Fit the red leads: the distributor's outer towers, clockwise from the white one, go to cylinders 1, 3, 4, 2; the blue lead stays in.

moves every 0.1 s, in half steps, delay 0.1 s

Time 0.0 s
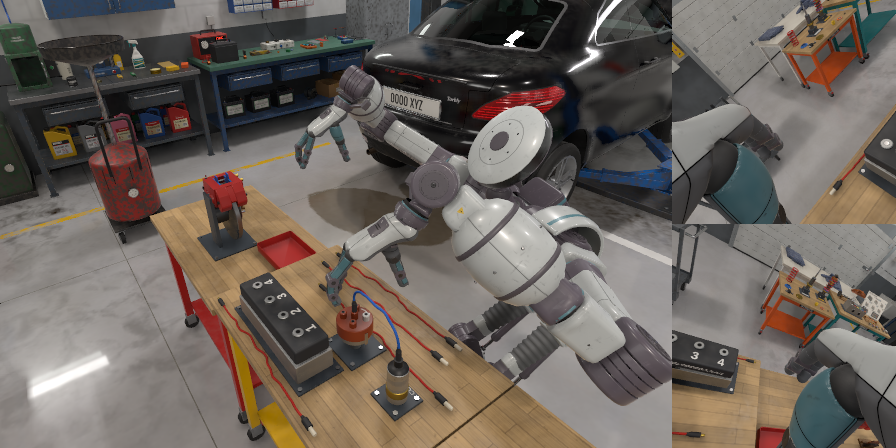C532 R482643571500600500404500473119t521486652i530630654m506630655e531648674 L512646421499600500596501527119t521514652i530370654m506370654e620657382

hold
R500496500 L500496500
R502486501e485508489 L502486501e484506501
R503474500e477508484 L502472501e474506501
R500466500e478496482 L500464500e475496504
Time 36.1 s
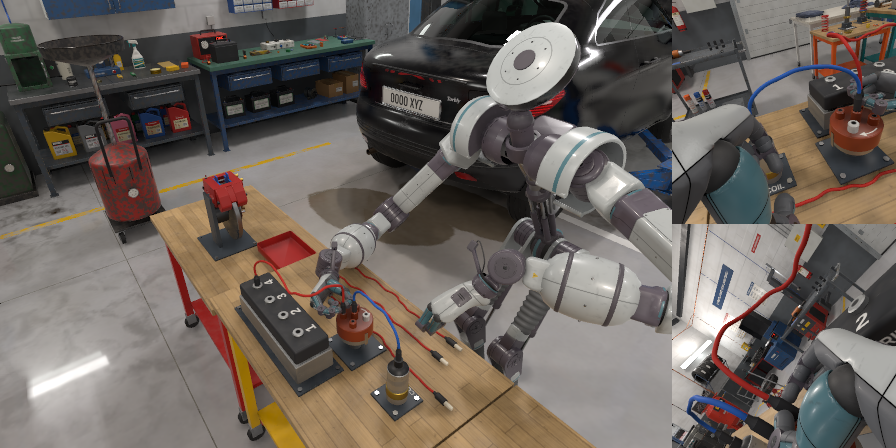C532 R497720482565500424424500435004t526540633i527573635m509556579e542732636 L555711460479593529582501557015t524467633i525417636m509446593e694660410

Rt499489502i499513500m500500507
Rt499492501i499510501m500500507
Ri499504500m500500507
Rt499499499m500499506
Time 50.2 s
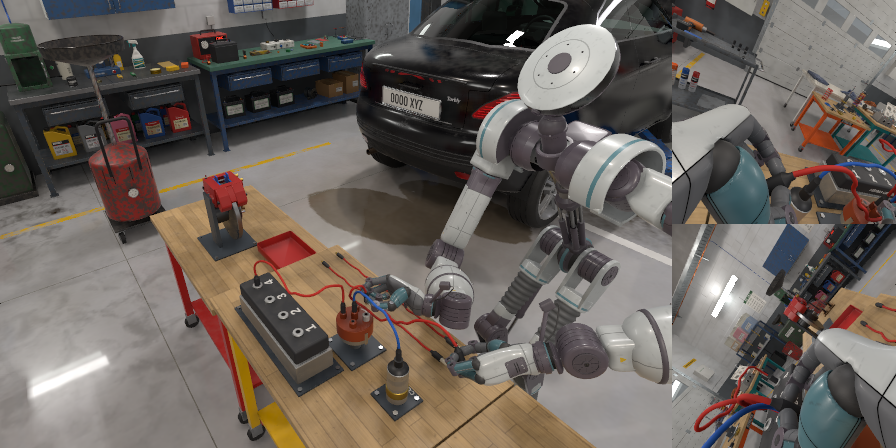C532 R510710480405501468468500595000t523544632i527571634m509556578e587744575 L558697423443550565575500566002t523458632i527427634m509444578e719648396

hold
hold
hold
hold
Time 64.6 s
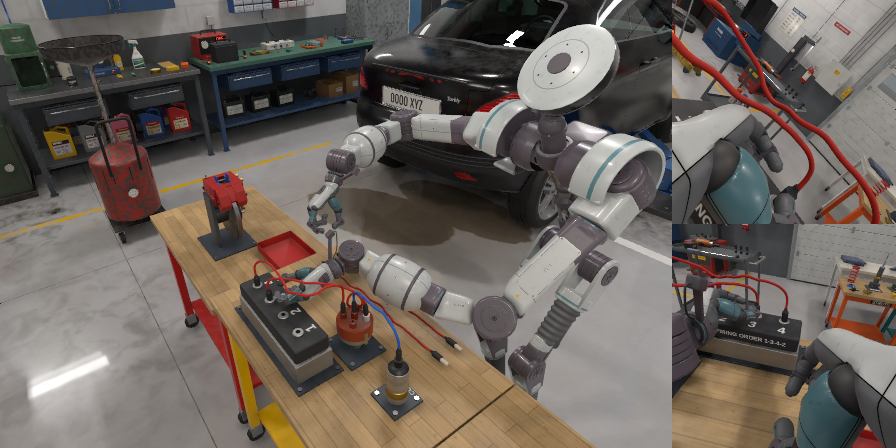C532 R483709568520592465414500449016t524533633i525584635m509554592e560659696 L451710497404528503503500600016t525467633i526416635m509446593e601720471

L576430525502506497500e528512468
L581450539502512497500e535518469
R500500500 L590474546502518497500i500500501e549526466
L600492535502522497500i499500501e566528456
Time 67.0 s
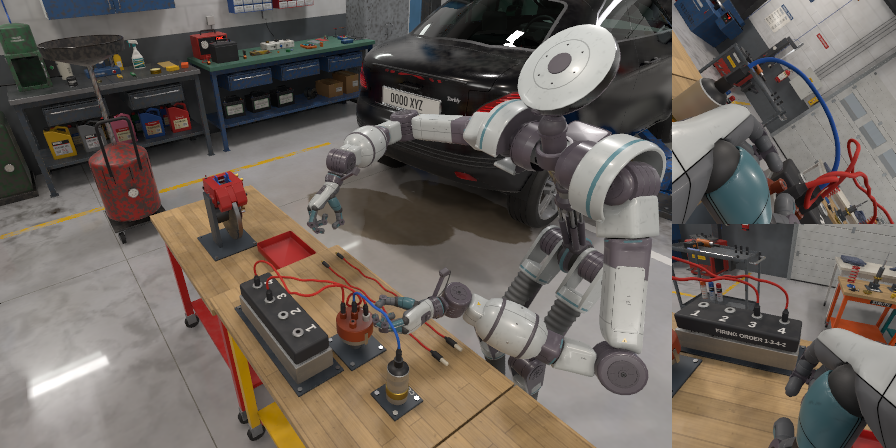C532 R483709568520592466414500449016t524533633i525584635m509554592e559659696 L517718478402500520520500598016t525467633i525416635m509446593e677743452

L465502507e479524549
L464500509e475524551
L473500507e480516538
L485500504e489508522
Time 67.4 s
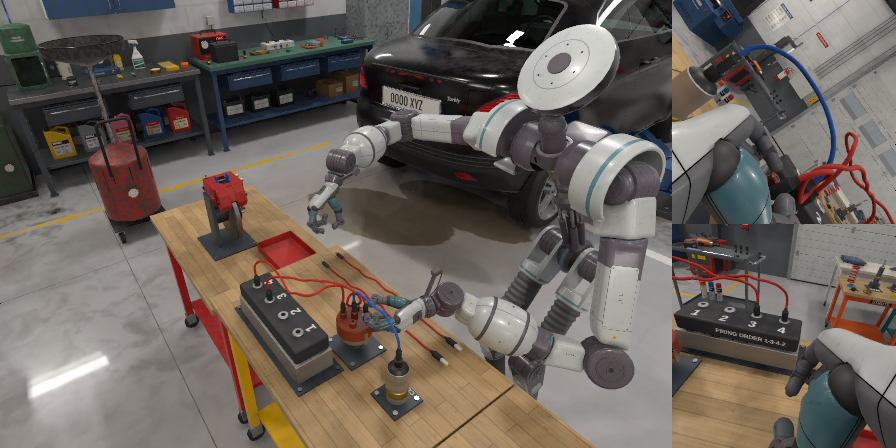C532 R483709568520592466414500449016t524533633i525584635m509554592e559659696 L510718480402500521521500598016t525467633i525416635m509446593e672748461

L494500501
hold
hold
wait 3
L503498500
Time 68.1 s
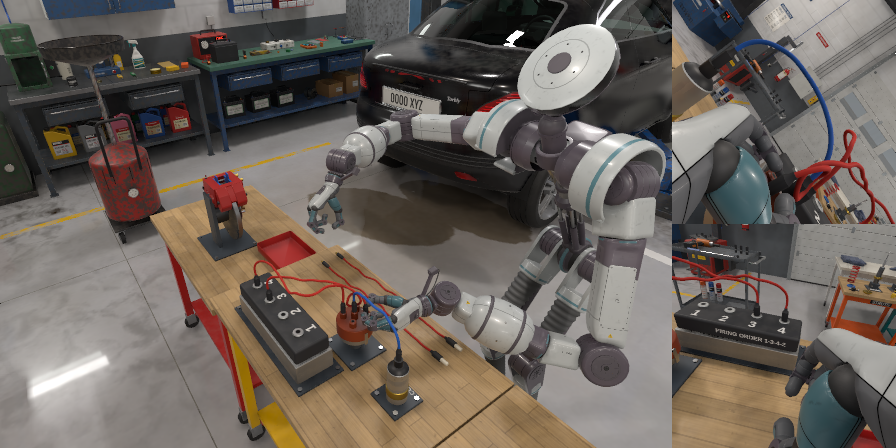C532 R483709568520592466414500449016t524533633i525584635m509554592e559659696 L510718480402500520520500598016t525467633i525416635m509446593e672748462

hold
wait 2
Lt499497500i500503500
Lt500495500i501504500
Lt500496500i501504500
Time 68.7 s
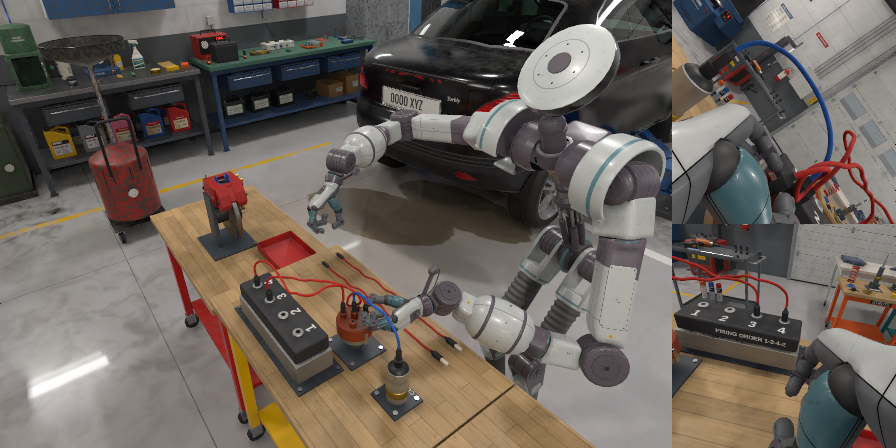C532 R483709568520592466414500449016t524533633i525584635m509554592e559659696 L510718480402500520520500598012t524465633i526418635m509446593e672748462

Li500504500
Lt500499500i500504500
Lt499499500i500504500
Lt500498500i501504500
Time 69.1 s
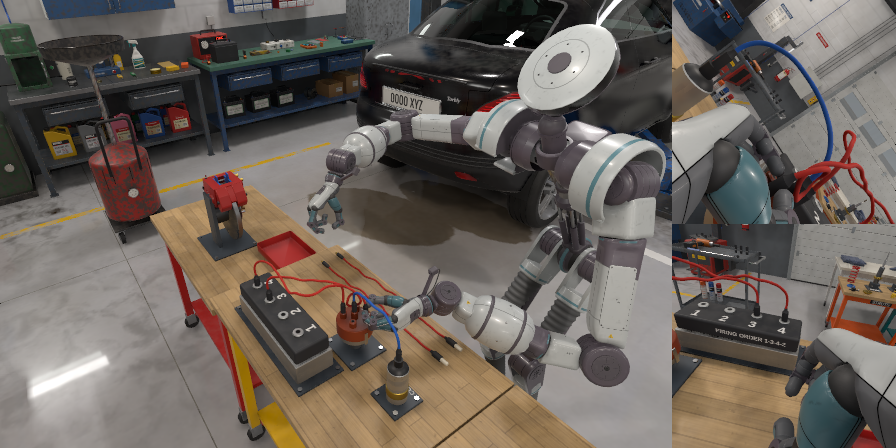C532 R483709568520592466414500449016t524533633i525584635m509554592e560659696 L510718480402500520520500598007t524462633i526423635m509446593e672748462

Lt500497500i501504500
Lt500496500i500504500
Lt500496500i500504500
Lt500499500i500499500
Lt501492496i502508496m500500498
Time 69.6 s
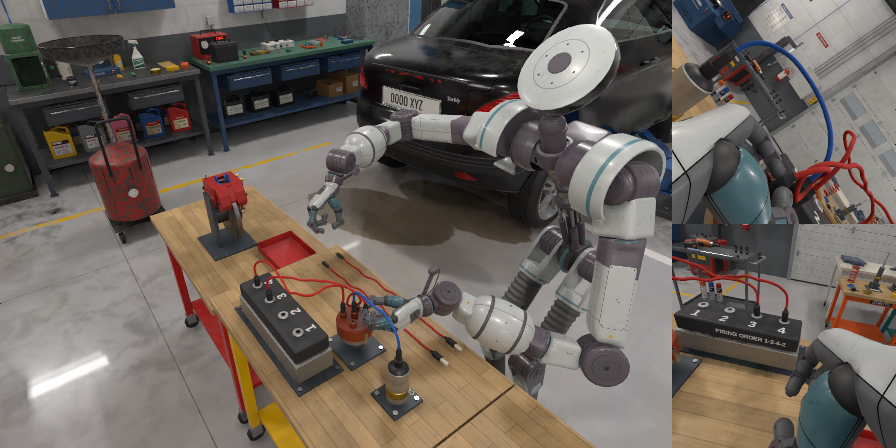C532 R483709568520592466414500449016t524533633i525584635m509554592e559659696 L510718480402500520520500598002t524459634i527427635m509446593e672748462

Lt503482490i504517490m500501496
Lt504475485i505524484
Li503522485m500500496
Lt503475486i503523485m500500496
L500500500m500500496
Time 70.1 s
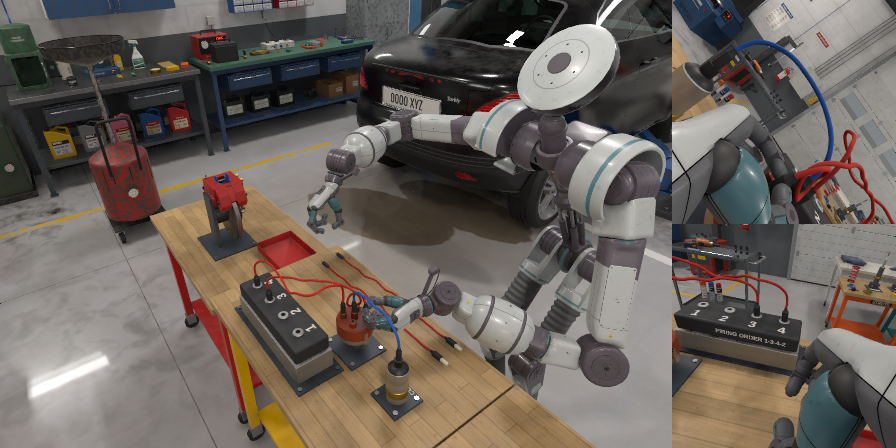C532 R483709568520592466414500449016t524533633i525584635m509554592e560659696 L510718480402500520520500598000t524456632i528429634m509446588e672748462

Lt504476487m500500496
Lm500500496
L500500500
L500496500m500500497e502506511
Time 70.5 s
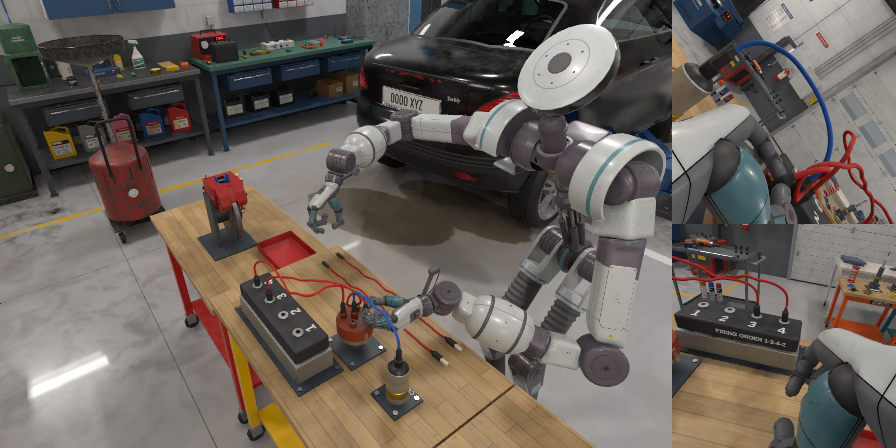C532 R483709568520592466414500449016t524533633i525584635m509554592e560659696 L510718480402500520520500598000t524456632i527429635m509446582e672748462

L500490500e504510522
L500486500499500502500i505524484m500499498e502510524
L500480500e499506514
L500474500m500498499
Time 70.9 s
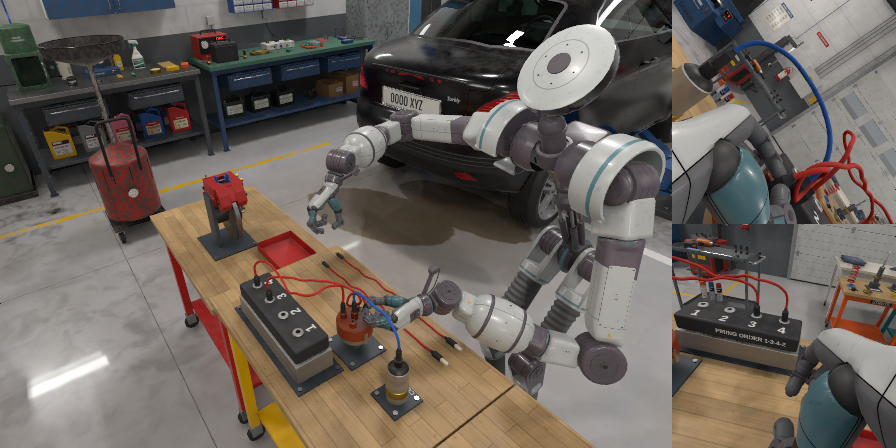C532 R483709568520592466414500449016t524533633i525584635m509554592e559659696 L510717480402500520520500598000t523456632i527429635m509446580e673750467

L500468500
L500462500
L500462500
L501488498
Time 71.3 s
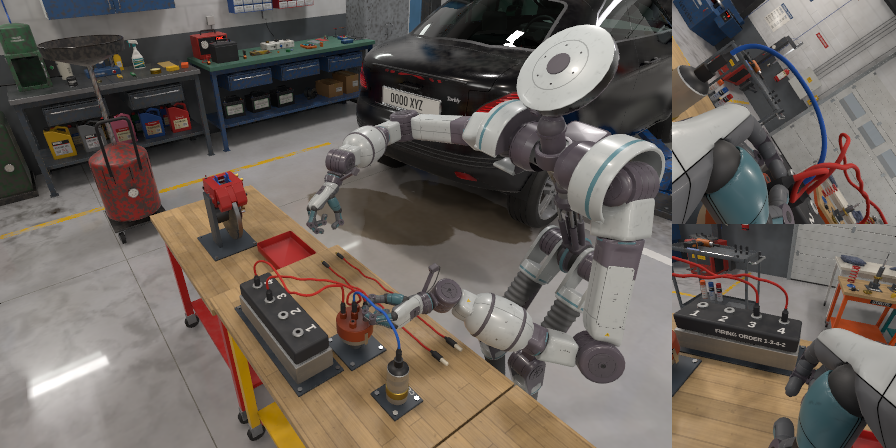C532 R483708568520592466414500449016t524533633i525584635m509554592e559659696 L510713480402499520520500598000t522456632i528429635m509444579e672750467

hold
hold
hold
hold
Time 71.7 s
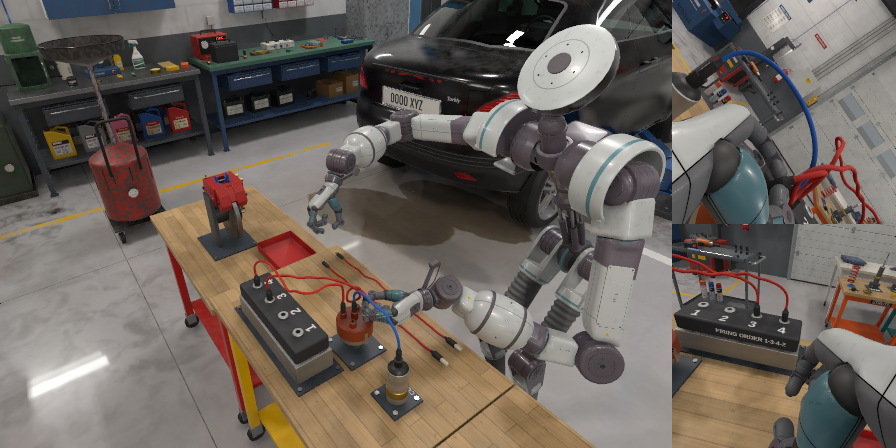C532 R483709568520592466414500449016t524533633i525584635m509554592e559659696 L510712480402500520520500598000t521456632i528429635m509444579e671749466

hold
hold
hold
hold
hold
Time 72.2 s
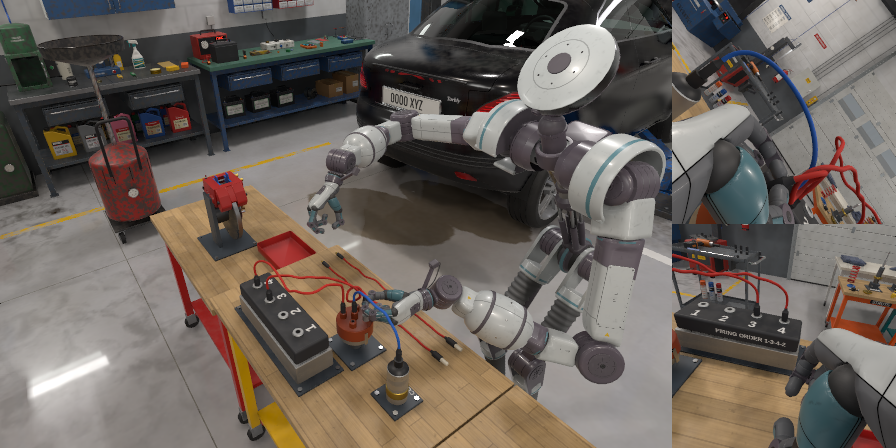C532 R483709568520592466414500449016t524533633i525584635m509554592e559659696 L510712480402500520520500598000t521456632i528429635m509444579e671750466

hold
L516476499498508499500
L530452497495518496500e519466420
L542428493492526494500e522440378
L546418491489532492500e523418356
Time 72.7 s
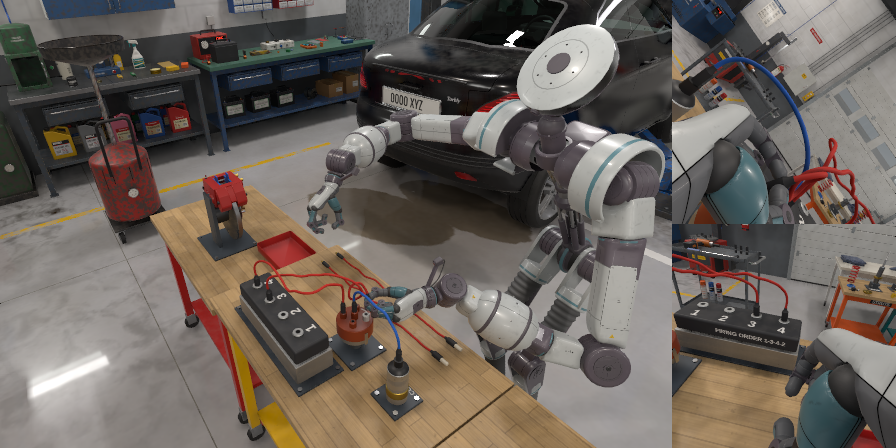C532 R483709569520592465414500449016t524533633i525584635m509554592e559659696 L514705480404503528528502596000t521456632i528429635m509444579e674743452

L543414492487536491500e521396348
L536418491487536491500e516380348
L527424490488536489500e511366358
L521434488488536489500e509358371
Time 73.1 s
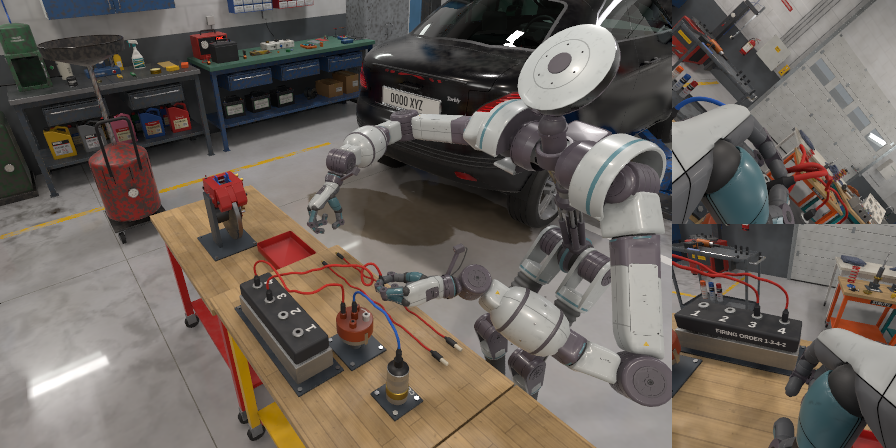C532 R483709568520592466414500449016t524533633i525584635m509554592e560659696 L522688480414512550551508586000t521456632i528429635m509444579e677720422

L513438485487538488500e507352384
L507448483487538488500e504352402
L498450482487536488500e498366424
L491458479487534488500e492382443
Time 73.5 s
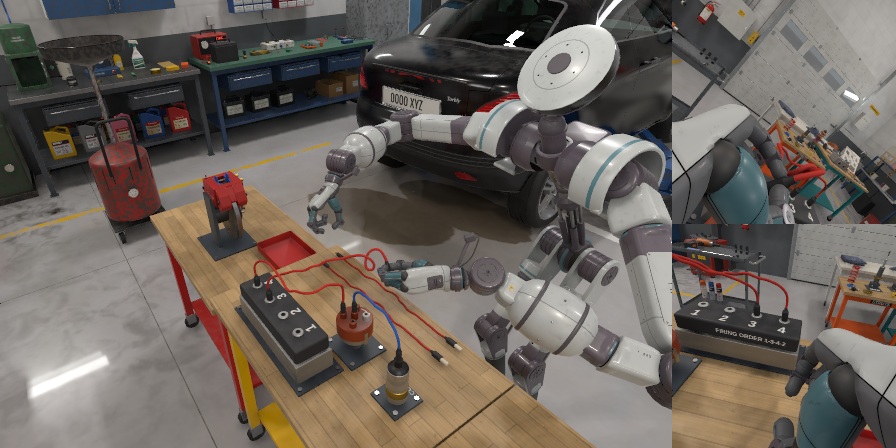C532 R483709568520592466414500449016t524533633i525584635m509554592e559659696 L524677478431525568572510569000t521456632i528429635m509444579e676692402

L485466479485532489500e484398457
L480472480487530491500e477408466
L475476480487530491500e472420475
L472482477489528492500e465438484
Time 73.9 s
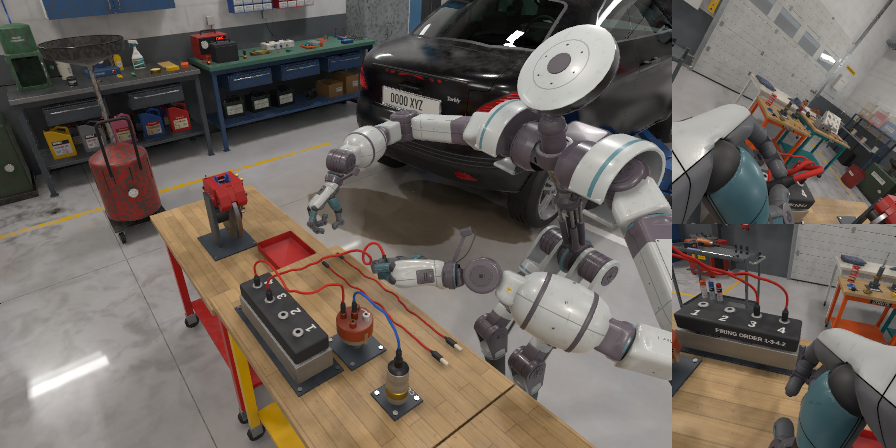C532 R483709568520592466414500449016t524533633i525584635m509554592e559659696 L521671475450537579586509550000t521456632i528429635m509444579e672673395

L468486479487526493500e459462492
L462490480487528493500e446488503
L456492478487530493500e436502510
L449500475489534495500
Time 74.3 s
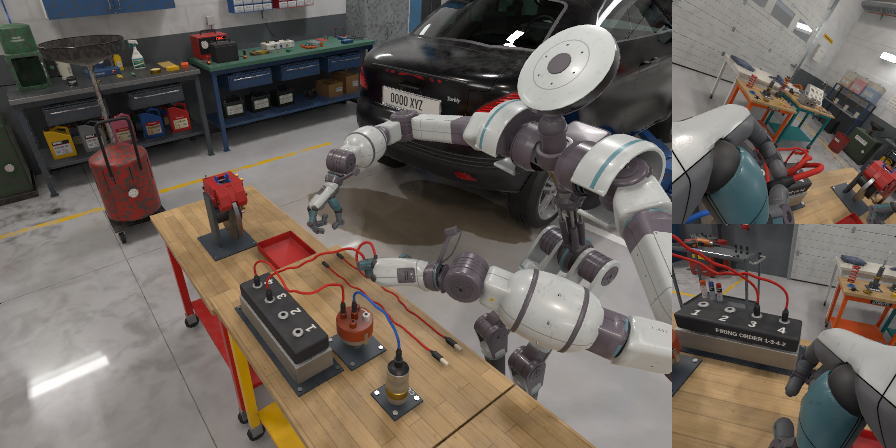C532 R483709568520592466414500449016t524533633i525584635m509554592e559659696 L515669471469547583595508531000t521456632i528429635m509444579e661669395

L441506472491536496500
L438524473498538496500
L438538473505536496500
L449560478515532496500
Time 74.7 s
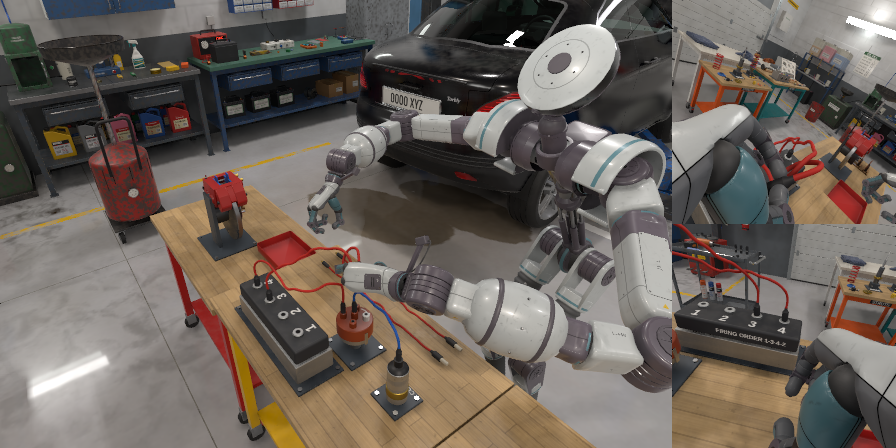C532 R483709568520592466414500449016t524533633i525584635m509554592e559659696 L504673465494550586600505504000t521456632i528429635m509444579e640676403

L463572483522526496500
L479584492529520494500e452560549
L491584499535514493500e466560547
L501586508535512493500e477564550
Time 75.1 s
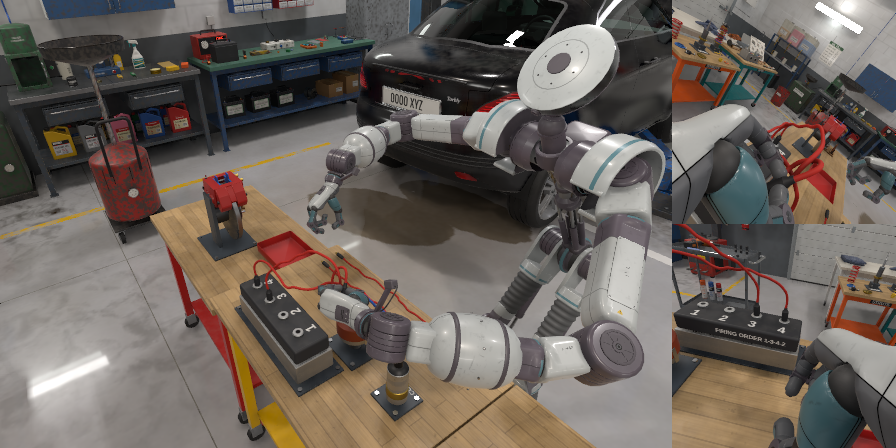C532 R483709568520592466414500449016t524533633i525584635m509554592e559659696 L498688463512534593599502486000t521456632i528429635m509444579e628689414

L507586517535512493500e481566550
L514586532531510491500e486568549
L517580544529510491500e496564546
L521556550522508494500e501546536
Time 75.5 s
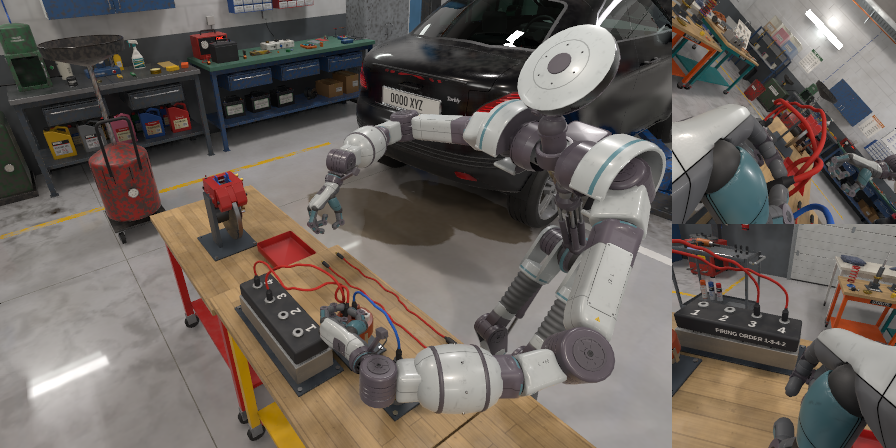C532 R483709568520592466414500449016t524533633i525584635m509554592e559659696 L500705467521509597598500479000t521456632i528429635m509444579e626703424

L519540548512506497500e507534525
L511516533506504499500
L505508514
hold
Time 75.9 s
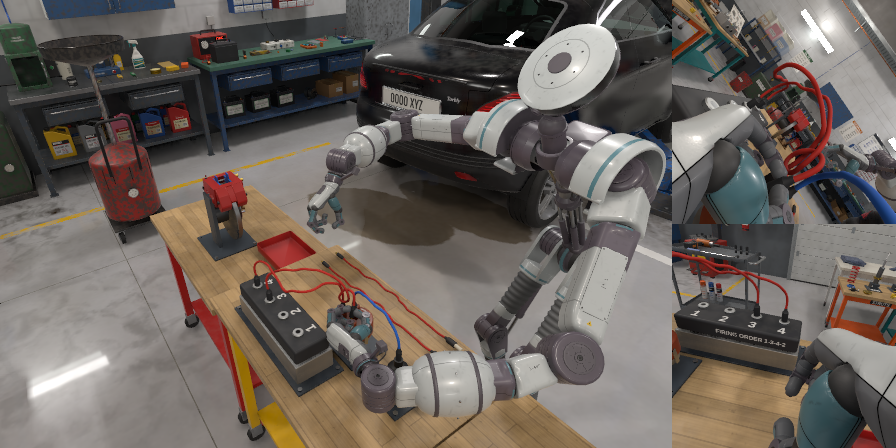C532 R483709568520592466414500449016t524533633i525584635m509554592e560659696 L503712476525500597597500475000t521456632i528429635m509444579e627708428

hold
hold
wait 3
L502502501
L504502501
